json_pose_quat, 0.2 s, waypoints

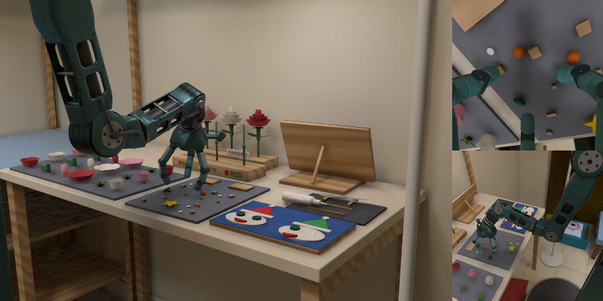R 438 170 45, -5 18 -98, -71 -70 -9, 72, tips 0 -44 152, 39 22 152, -39 22 153. Base. Camera -219 -875 387, 59 78 -21, 79 -61 -2
{"arm": {"position": [0.438, 0.170, 0.045], "rotation": [0.074, -0.920, 0.381, 0.060], "gripper": 0.072, "thumb": [0.000, -0.044, 0.152], "index": [0.039, 0.022, 0.152], "middle": [-0.039, 0.022, 0.153]}, "base": [0.000, 0.000, 0.000]}

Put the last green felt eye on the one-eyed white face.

{"arm": {"position": [0.442, 0.164, 0.035], "rotation": [0.073, -0.920, 0.381, 0.058], "index": [0.039, 0.022, 0.153], "middle": [-0.038, 0.022, 0.152]}}
